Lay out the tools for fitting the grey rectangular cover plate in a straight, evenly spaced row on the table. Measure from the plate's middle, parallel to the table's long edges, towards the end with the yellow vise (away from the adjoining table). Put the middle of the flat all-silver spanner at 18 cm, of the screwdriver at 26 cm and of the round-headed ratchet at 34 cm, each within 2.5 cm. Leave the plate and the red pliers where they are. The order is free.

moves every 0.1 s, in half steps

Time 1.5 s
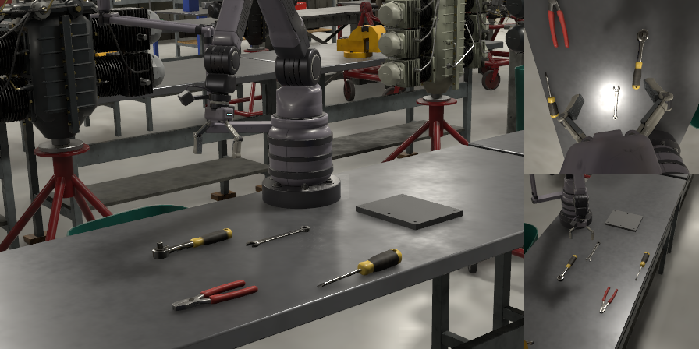C514 R475606691491598484421503561092

R500500500500500500460
R504506505503502501460
R512514510507502506460
R519520516510504509460
R522524519509506514460
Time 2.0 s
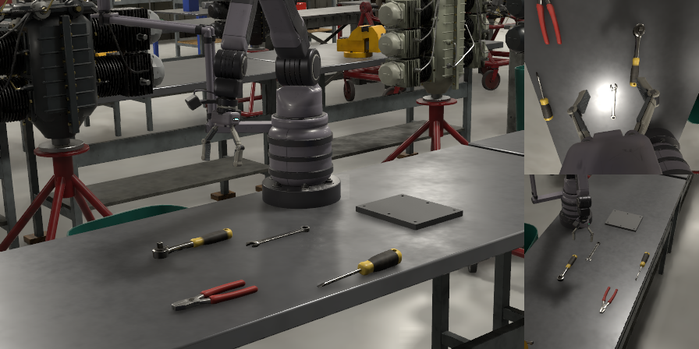C514 R478609694486598489422496563070

R522526519509506518460
R524526519507506519500
R524524519504506516500
R524524519501504515500
R524526519501504515500
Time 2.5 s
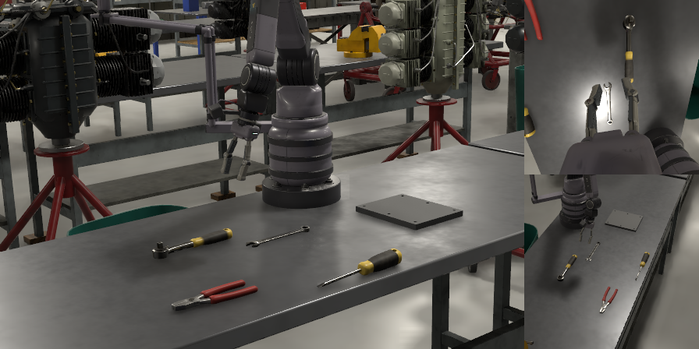C514 R484616699470595494427481566034

R522528519499504513500
R522526519497502510500
R524526519497502508500
R523526517494502507500
R523528517493502505500
